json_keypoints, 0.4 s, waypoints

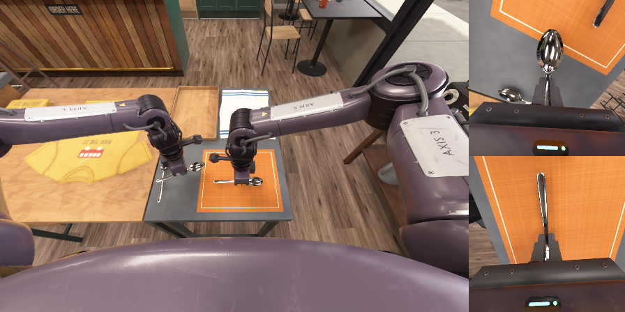R 400 -22 51, 0 0 -100, 100 1 0, 6. L 428 195 67, 0 0 -100, -93 -36 0, 6. Base. Head 0 57. Camera 126 1 645, 54 0 -84, 0 -100 0
{"right": {"points": [399.8, -22.0, 171.2, 387.0, -22.3, 51.2, 412.6, -22.1, 51.2]}, "left": {"points": [428.5, 194.8, 186.7, 416.5, 190.1, 66.8, 440.3, 199.3, 66.7]}, "base": [0.0, 0.0, 0.000], "head": [0.000, 0.999]}

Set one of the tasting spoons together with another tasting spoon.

{"right": {"points": [399.7, -22.5, 141.5, 389.6, -22.4, 21.5, 409.6, -22.2, 21.5]}, "left": {"points": [421.1, 189.1, 187.0, 411.2, 187.0, 67.0, 430.4, 192.5, 67.0]}, "base": [-0.2, 0.2, 0.000]}
